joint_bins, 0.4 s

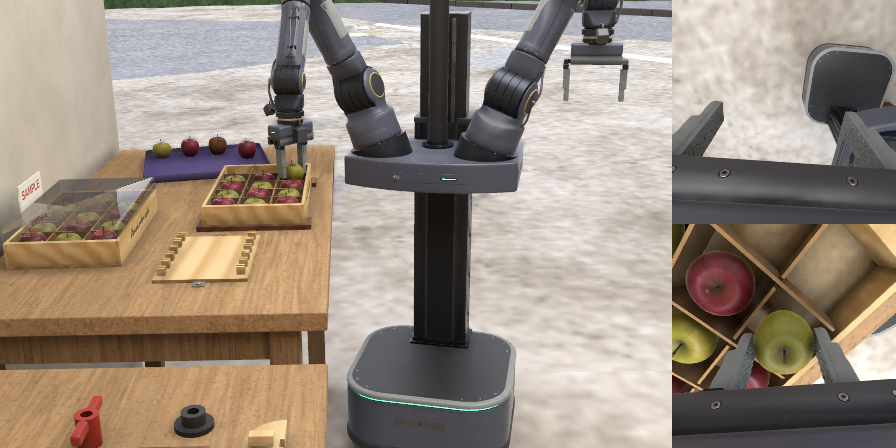R joints 17 14 1 124 -31 41 128, 341 -309 65, 0 0 -100, -86 51 0, 54. L joints -17 -20 -31 110 -30 84 -11, 252 400 251, 0 0 -100, 0 -100 0, 110. Torso joints 522. Base. Camera 2260 337 578, -92 -26 -31, -26 96 -3

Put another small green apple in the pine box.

128 134 126 129 124 121 131 110 128 128 128 128 128 128 128 255 128 128 128 128
